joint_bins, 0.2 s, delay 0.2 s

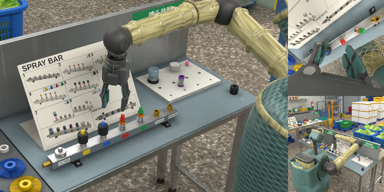R joints 108 16 88 102 -74 -89 144, 631 151 162, 2 1 -100, -85 -52 -2, 52. Torso joints 505. Base. Camera -344 1092 1050, 56 -63 -54, -72 -69 4

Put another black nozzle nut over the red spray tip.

125 147 128 140 124 127 106 118 128 128 128 128
